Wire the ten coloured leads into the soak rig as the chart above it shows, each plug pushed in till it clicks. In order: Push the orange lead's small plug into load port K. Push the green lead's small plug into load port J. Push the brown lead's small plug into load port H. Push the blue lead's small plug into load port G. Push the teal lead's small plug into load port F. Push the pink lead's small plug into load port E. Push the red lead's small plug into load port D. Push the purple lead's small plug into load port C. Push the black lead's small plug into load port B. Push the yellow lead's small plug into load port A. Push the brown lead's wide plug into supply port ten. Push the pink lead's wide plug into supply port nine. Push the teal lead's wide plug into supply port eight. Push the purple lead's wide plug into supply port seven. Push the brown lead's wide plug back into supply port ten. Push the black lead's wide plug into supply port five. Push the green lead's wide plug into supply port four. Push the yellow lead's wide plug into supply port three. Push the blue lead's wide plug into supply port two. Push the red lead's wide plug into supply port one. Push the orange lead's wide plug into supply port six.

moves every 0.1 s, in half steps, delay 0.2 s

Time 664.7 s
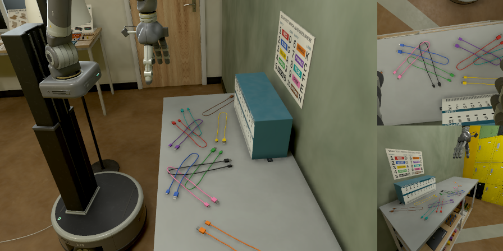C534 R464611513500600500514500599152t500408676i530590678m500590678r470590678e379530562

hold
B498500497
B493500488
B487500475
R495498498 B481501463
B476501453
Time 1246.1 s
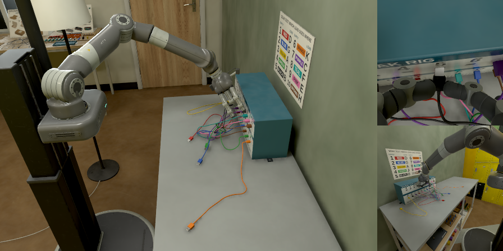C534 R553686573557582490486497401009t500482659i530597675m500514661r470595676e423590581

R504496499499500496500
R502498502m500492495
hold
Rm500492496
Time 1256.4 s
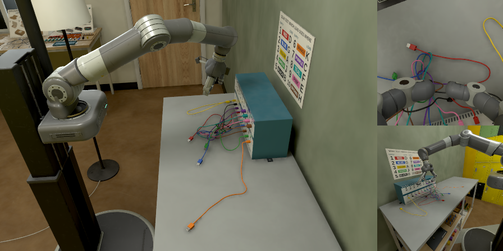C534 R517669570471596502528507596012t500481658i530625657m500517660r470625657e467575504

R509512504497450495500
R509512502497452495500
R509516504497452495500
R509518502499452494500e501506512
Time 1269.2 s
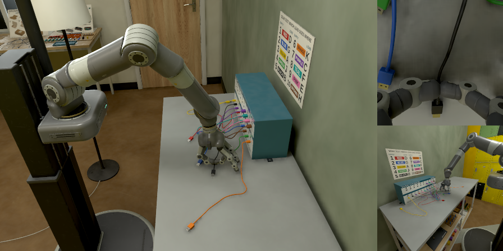C534 R520720500511599494597488481000t500489658i530595676m500507661r470595676e462574469

R500504500t500510493i500508497m500483488r500508497
Rt500500497i500517491m500498495r500517491
Rt500493500i500524485m500508499r500524485
Rt500492500i500520486m500510500r500520486
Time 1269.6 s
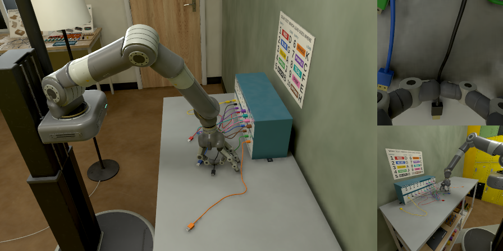C534 R520721500511599494597488481000t500489658i530600674m500507661r470600674e462574469

Rt500492501i500514489m500509501r500514489
Rt500496500m500504500
Rm500501500
R500498500
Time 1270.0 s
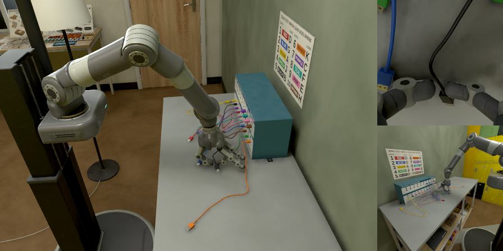C534 R520721500511599494597488481012t500481658i530623659m500517660r470623659e462574469

R500484500
R498464498m500499500
R493442487
R487434478t500501500
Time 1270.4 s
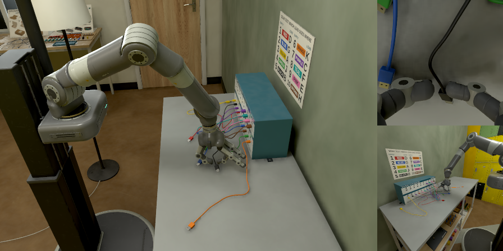C534 R520719500511599494597488481013t500480658i530624657m500517660r470625657e462573469

R490456484
R495486495
hold
hold
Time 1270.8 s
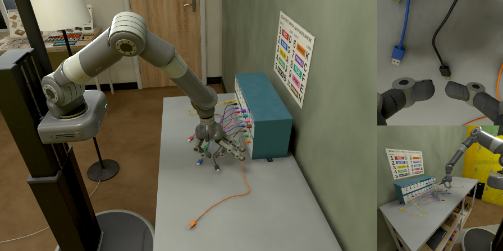C534 R517708496512599494597487481012t500481657i530624657m500517660r470625657e455564467

R500478500505514505500
R502458500512526510500
R502458498517532511500e481500457
R502466498519534510500
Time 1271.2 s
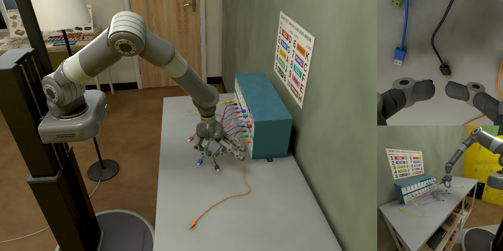C534 R518705497509600496596490474012t500481657i530624657m500517660r470625657e454564466

R502472500518534508500
R500476502520534508500
R500480500520534506500
R501484496520534506500
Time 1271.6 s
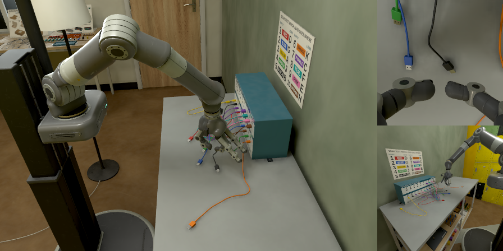C534 R518697497502600508586502450012t500481657i530624657m500517660r470625657e450564458

R502488498519534504500
R500490500521536502500
R498492500520536500500e475510458
R498492498520534500500
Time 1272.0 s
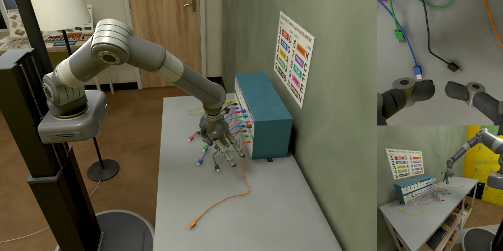C534 R518694497503597522570514430012t500481657i530624657m500517660r470625657e446564451

R498494500520534498500
R498496500518536498500
R498496500518536496500
R498496502517536494500
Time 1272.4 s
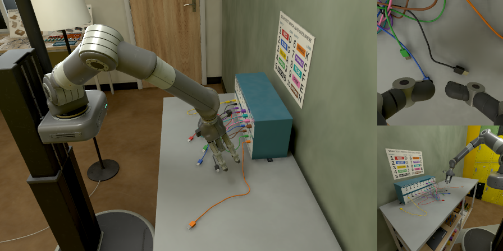C534 R518692497511593534548525416012t500481657i530624657m500517660r470625657e441566443

R496496501517536494500
R496498501515536495500
R498498502515536493500
R498498502512536491500
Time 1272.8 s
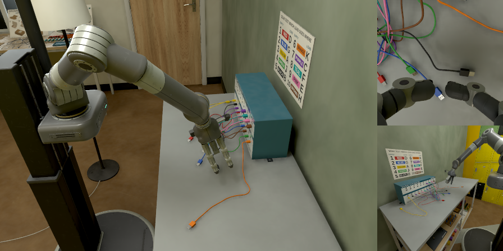C534 R518691497525588541524535410012t500481657i530624657m500517660r470625657e435564438

R497498503510536492500
R497498503510538492500
R499498504508538490500
R497498505506538490500
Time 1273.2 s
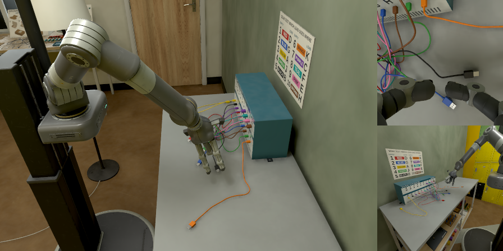C534 R518691498541582539501543410012t500481657i530624657m500517660r470625657e432561439

R497498507506538490500
R499498506504538491500e522474557
R499498506503540493500
R499498506503540493500
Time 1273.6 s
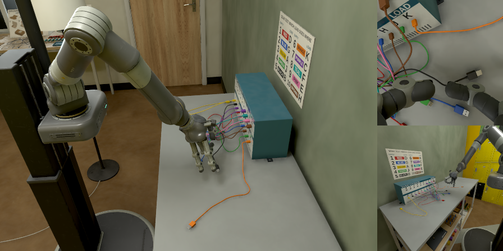C534 R518690499557577529478549416012t500481657i530624657m500517660r470625657e433555446

R499500506501540494500
R499500506499540494500
R500502508497540497500
R502502510496540499500
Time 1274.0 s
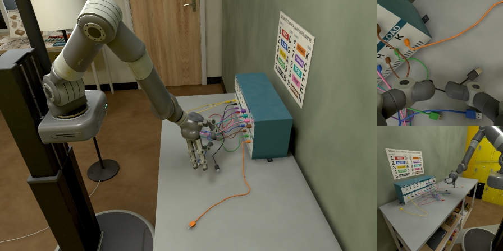C534 R518690499567573512456552427012t500481657i530624657m500517660r470625657e439551459

R502504510494540501500
R502506510495540503500
R503510512495540507500
R502514510495538513500
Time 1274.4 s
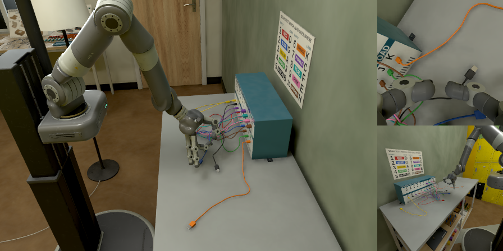C534 R518691500568573489436551442012t500481657i530624657m500517660r470625657e445550474

R504520511496534521500
R506524511498528527500
R506528511501522533500e521520522
R508534510506516538500
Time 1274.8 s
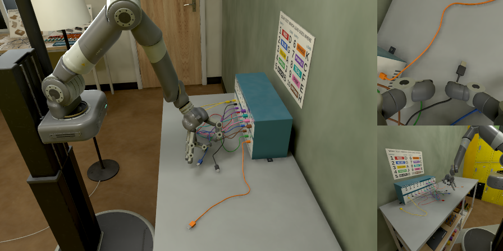C534 R518694501553579471417541461012t500481657i530624657m500516660r470625657e450551488

R508542509508512539500
R508548509510512537500
R505556505512512534500
R505560503512510528500
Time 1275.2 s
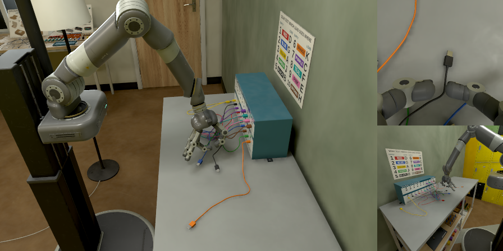C534 R519703503525591469405517473012t500481657i530624657m500516660r470625657e456557489

R504554499509508521500
R500542500505506513500
R500524500
hold
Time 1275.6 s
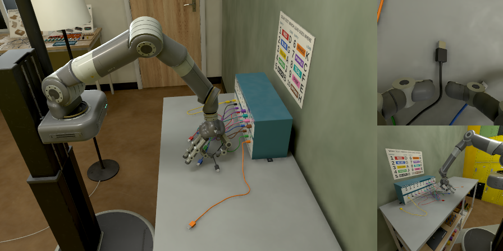C534 R519715503504596474402499481012t500481657i530624657m500516660r470625657e465572483

hold
hold
hold
hold
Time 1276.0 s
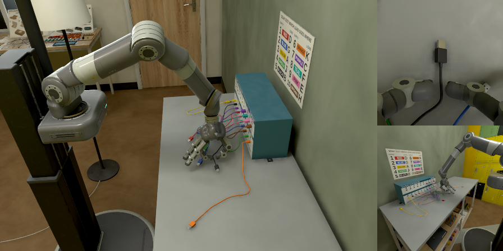C534 R519717504503597474402498481012t500481657i530624657m500516660r470625657e466575482

hold
hold
hold
hold
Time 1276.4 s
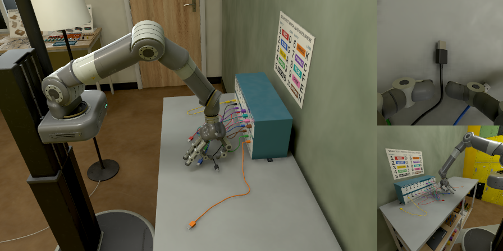C534 R519717503503597474402499481012t500481657i530624657m500516660r470625657e466575482

hold
hold
hold
hold
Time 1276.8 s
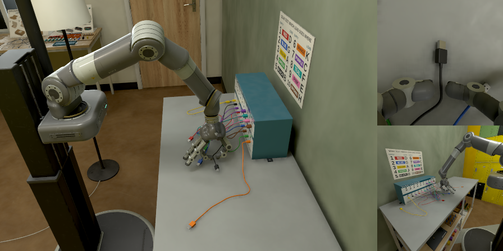C534 R519717503504597474402499481012t500481657i530624657m500516660r470625657e466575482

hold
hold
R502496489490500502500t500504500m500496500
R505494476482500504500m500495500
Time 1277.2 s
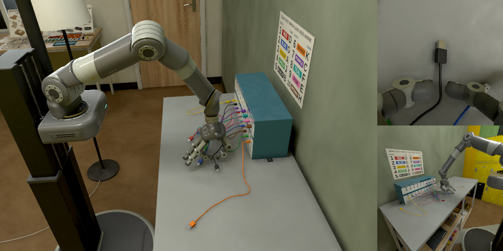C534 R519717503504597474402499481012t500481657i530624657m500516660r470625657e466575482

R506494472478500505500t500504500m500495500
R504496472478500505500t500504500m500495500
R502508481m500495500e509516514
R500518492496502501500t500504500m500496500e509520502
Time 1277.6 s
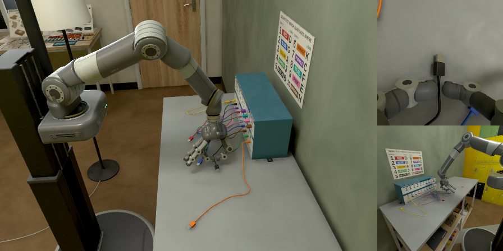C534 R520716498501593462402493482003t500485657i530624657m500512660r470625657e467576487

R501520496t500504500m500497500e508518500
R502516500t500499500m500499499
R502512502t500501499i500497503m500496498r500497503
R500508502i500495504r500495504
